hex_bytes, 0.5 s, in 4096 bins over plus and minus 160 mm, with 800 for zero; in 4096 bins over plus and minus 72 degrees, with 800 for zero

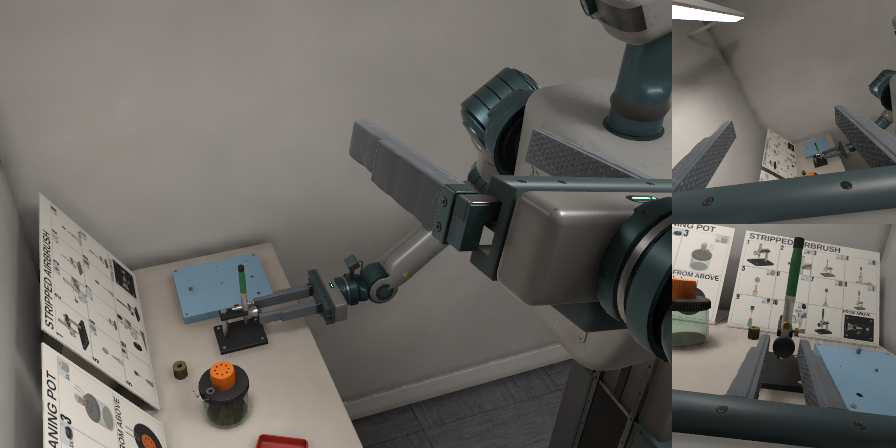R -153 1017 1102, -95 1 -33, -33 0 95, 36. L 82 236 412, -39 16 91, 91 24 34, 128. Base. Camera 1078, 0 59 81, 100 0 0

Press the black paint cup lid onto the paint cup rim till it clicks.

7F78057798007FA803B688028057FE8008008000007FE8017FE
